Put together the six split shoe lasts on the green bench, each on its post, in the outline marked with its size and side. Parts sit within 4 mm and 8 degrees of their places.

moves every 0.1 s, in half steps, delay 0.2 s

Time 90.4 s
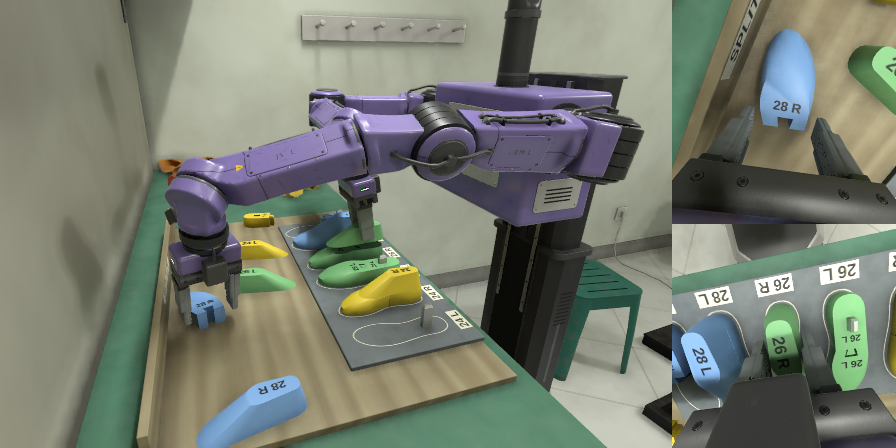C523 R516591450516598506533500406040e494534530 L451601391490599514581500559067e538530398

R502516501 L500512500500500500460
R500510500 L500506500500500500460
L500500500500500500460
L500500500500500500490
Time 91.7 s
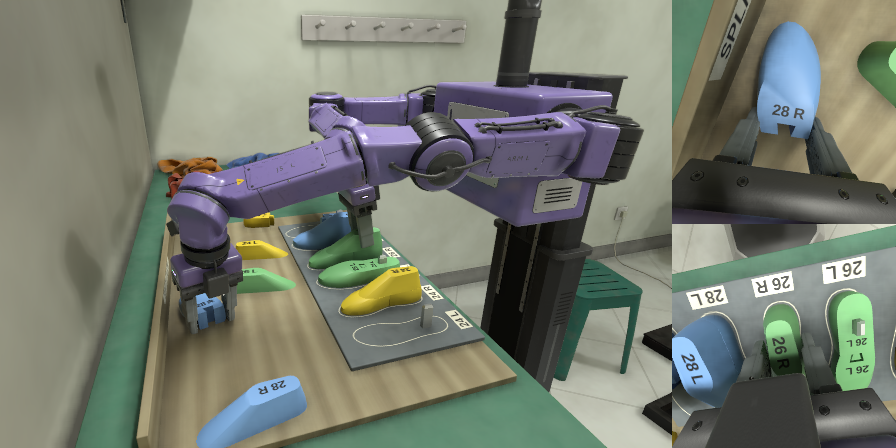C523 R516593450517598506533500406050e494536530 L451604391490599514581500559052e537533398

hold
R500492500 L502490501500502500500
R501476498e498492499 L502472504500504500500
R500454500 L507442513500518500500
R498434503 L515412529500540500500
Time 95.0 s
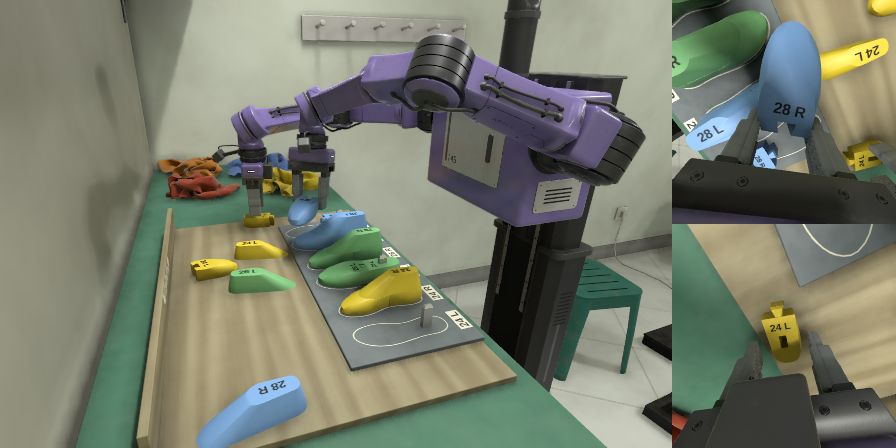C523 R450595498500600501508501400055e502539564 L488583475491599485416501554050e540510416

L526546571502596501500e485550509
L520530553502572501500
L514516534502546501500
hold
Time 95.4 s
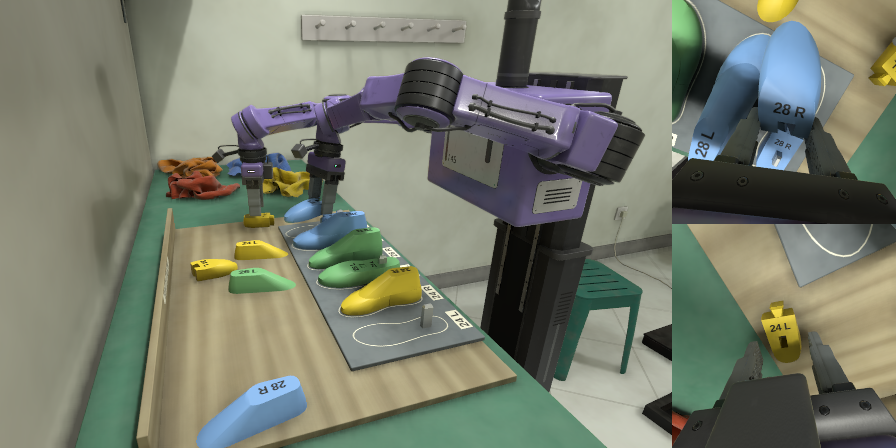C523 R450595498500600501509501400055e502540564 L492590486485599492453501588050e537517418

hold
hold
hold
R502512501499500502500 L501504498
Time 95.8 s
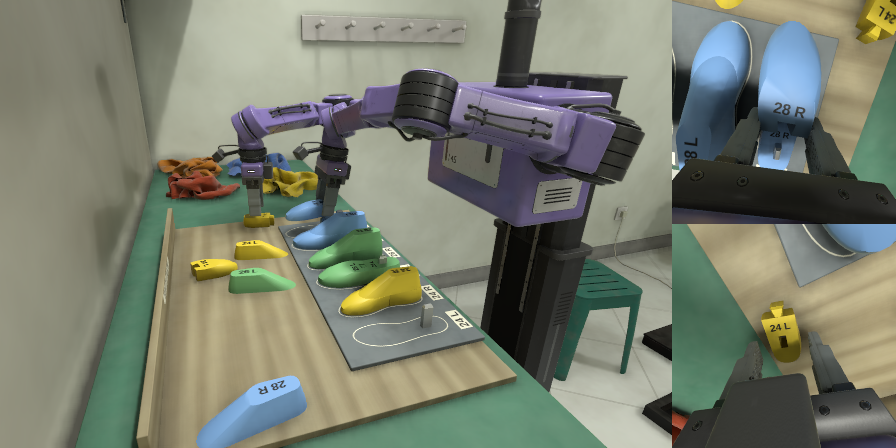C523 R450595498500600501508501400055e502540564 L493592489484599494467500594050e537519418

R502524501499502502500 L501508498
R502536501 L501516498499498502500
R500540500 L500522500
R500536500 L500532500
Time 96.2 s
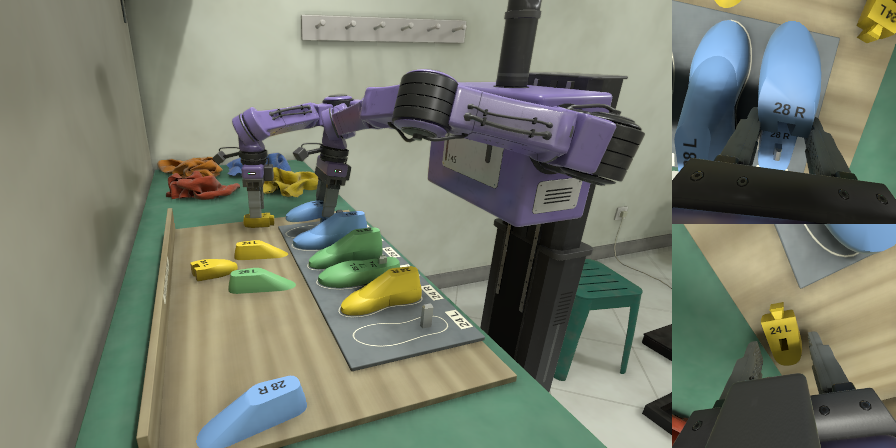C523 R450599498500600500508500400055e502541565 L493593489484598494466500594050e537519418

R501530498 L500540500
R500518500 L503542500502500501500
R500510500500500500460 L503542500
R500504500500500500460 L503534500
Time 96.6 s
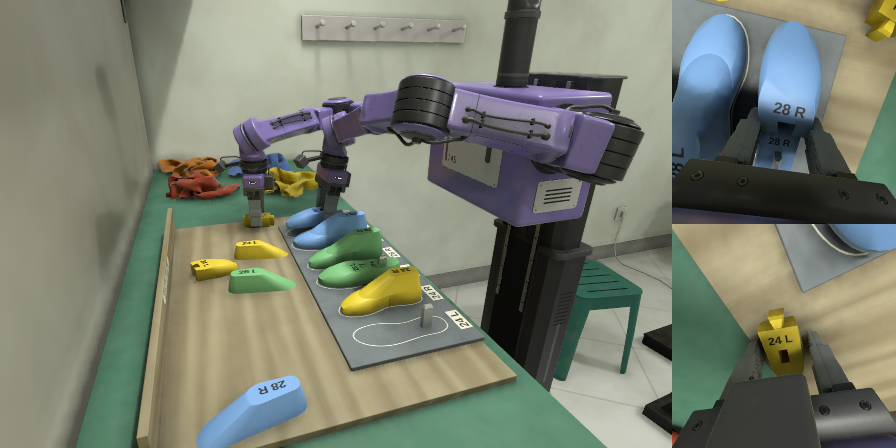C523 R450603498500600500508500400055e502542564 L494598489483598494466500594050e537521419

R500502500500500500460 L501526498e497520498
R500502500500500500490 L501518498e497516500
R500502500500500500490
R500502500500500500490 L501506498
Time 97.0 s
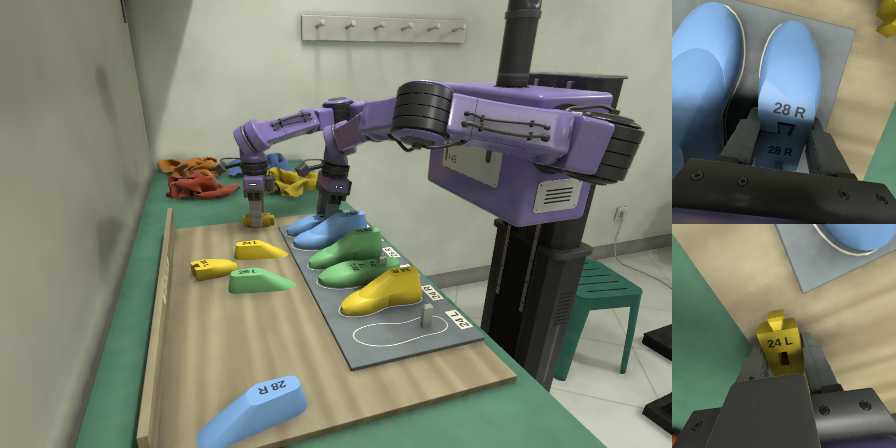C523 R450604498500600500508500400041e502542564 L494602489481598495465498594050e536523418

L501500498
hold
hold
hold
hold
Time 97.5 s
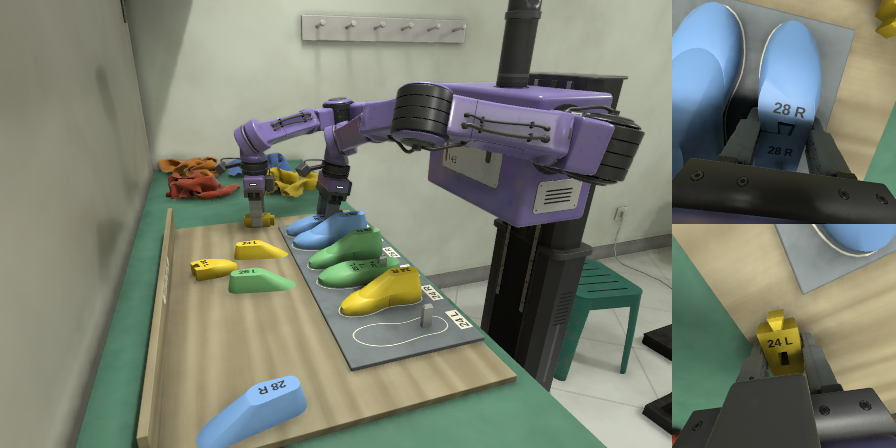C523 R450604498500600500508500400041e502542564 L494602489482598495466499594050e536523418

hold
L500502500500502497514
hold
L500500500
hold
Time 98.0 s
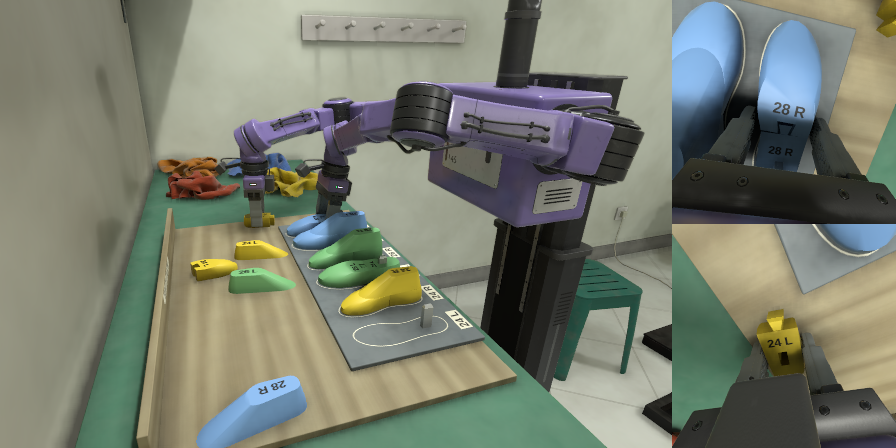C523 R450604498500600500508500400041e502542564 L494602489483598495466499594064e536524419

L500490500
L498474499499498502500
L498448496500498503500
L499418489e509454482
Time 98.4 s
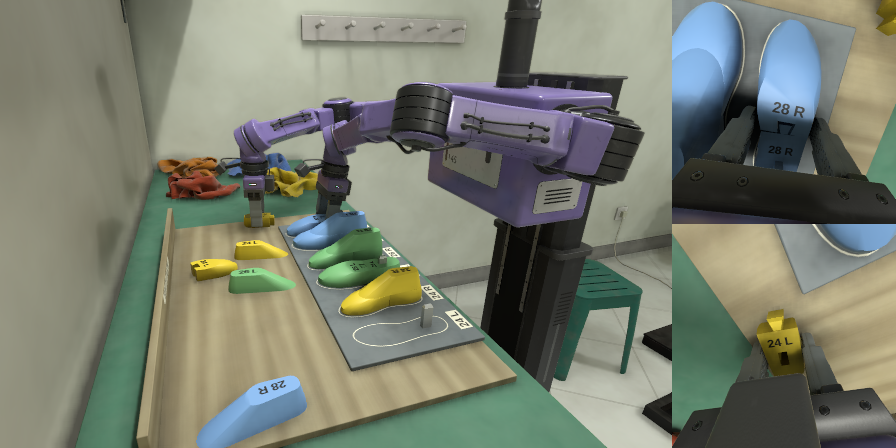C523 R450604498500600500508500400041e502542564 L494601489483598494466499594064e536523419

L497396465e512448459
L494388432500500497500
R501492498 L493400395502500494500
R504476495500504500500e500498503 L491426361e530466376
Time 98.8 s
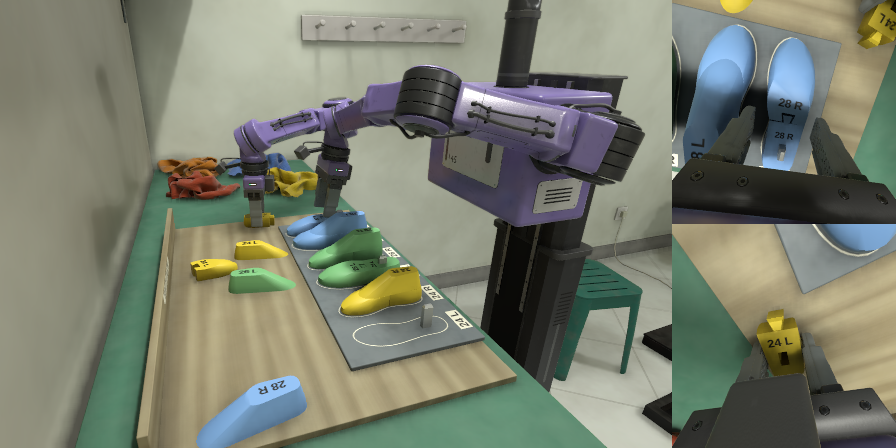C523 R450604498500600500507500400041e502542564 L493586485482598495466499594064e538515413

R513448483500516500500 L489456337502500491500e535488363
R528418464500534500500 L491478323502500491500e542502361
R548400438500558500500 L491492319502500491500e550512367
R567396413500582500500 L491500319502500491500e557518375
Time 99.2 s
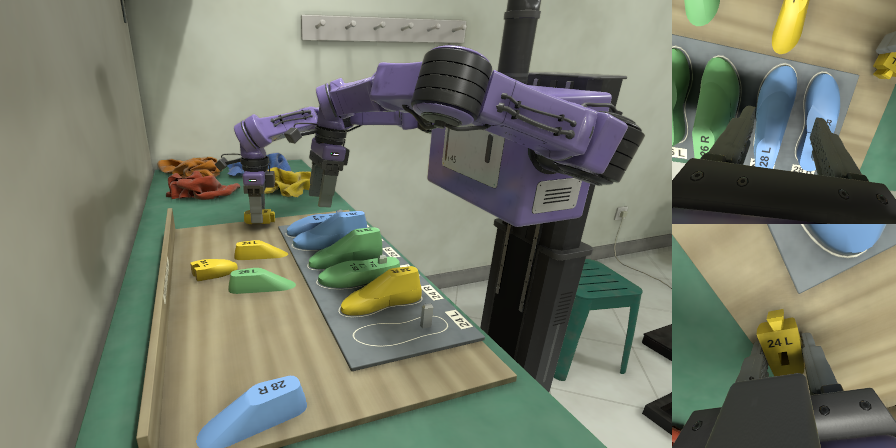C523 R453595495499600500497500400041e502540564 L491576458486599496466499594064e543511393

R581414396498600499500 L491502319502500491500e562522384
R590442385498610499500 L491502319502500491500e563526397
R590470380498616499500 L490502317502500491500e565528406
R593488377500618497500 L491502319502500491500e565524419
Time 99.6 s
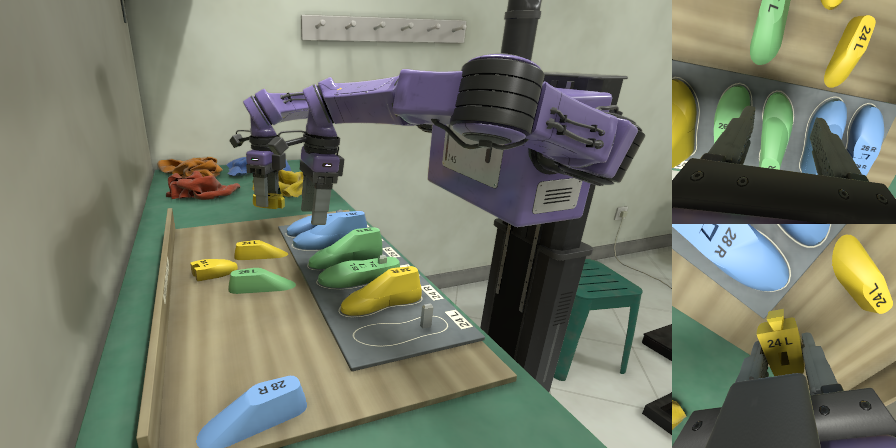C523 R465583479499600500447499415041e499531558 L490576430490599498466499594064e552514374

R594496378500618497500 L490502320501500493500e561526431
R593500380498618499500 L490502320501500493500e558524441
R593500380498618499500 L490500320501500493500e550524452
R593500380498620499500 L490500320502500491500e542524462
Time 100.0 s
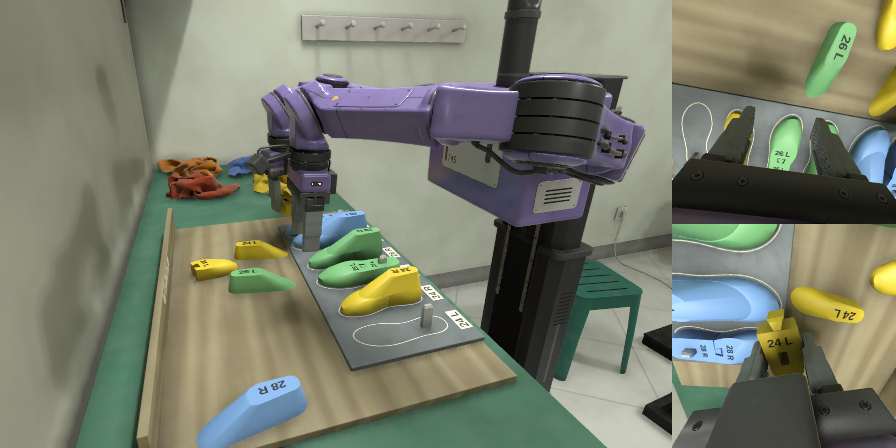C523 R477582462500600500410500456041e496523544 L488577405494600499466499594064e562518362

R593500380498620499500 L491500326e533524470
R593500380498620499500 L492500337501500493500
R592500379500618500500 L493500363499500494500
R592498379498618499500e545448370 L496500398
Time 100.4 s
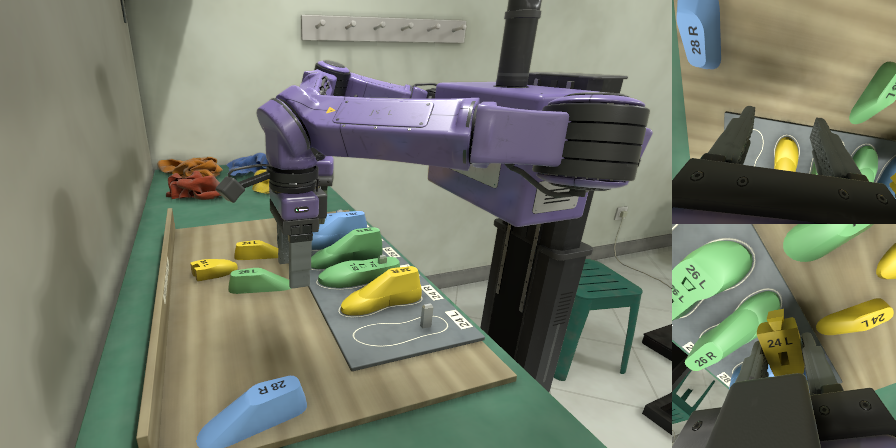C523 R492582443500600501402500519041e497515526 L486577378498600500466499594064e568522356

R592500379498618499500e555458370 L496500436
R592504379497618500500e564468372
R589506382497614500500e572476378 L499498489500500500500
R584508388497608500500e575484386
